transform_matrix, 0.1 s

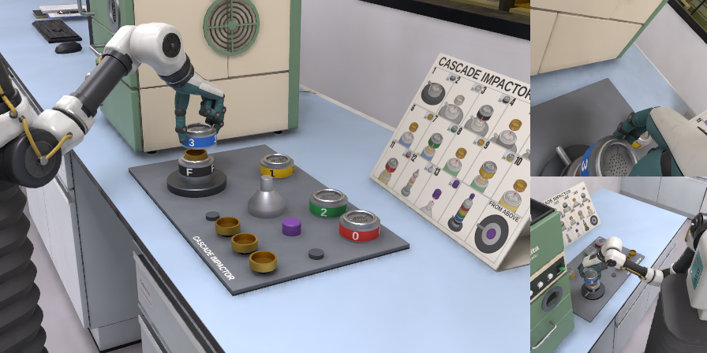R 461 -258 127, 0 0 -100, 99 -13 0, 64, tips 15 6 125, 24 85 126, 6 86 125, -10 43 56, -22 42 51. Base. Camera -551 -1095 581, 77 51 -39, 56 -83 0
matrix: 0.129 0.992 0.001 0.461 0.992 -0.129 -0.004 -0.258 -0.004 0.001 -1.000 0.127; gripper: 0.064; thumb: 0.015 0.006 0.125; index: 0.024 0.085 0.126; middle: 0.006 0.086 0.125; ring: -0.010 0.043 0.056; little: -0.022 0.042 0.051
base: 0.000 0.000 0.000

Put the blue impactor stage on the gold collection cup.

matrix: 0.128 0.992 -0.004 0.451 0.992 -0.128 -0.001 -0.257 -0.002 -0.004 -1.000 0.120; gripper: 0.050; thumb: 0.016 0.032 0.122; index: 0.023 0.072 0.125; middle: 0.006 0.073 0.123; ring: -0.011 0.043 0.056; little: -0.021 0.042 0.051
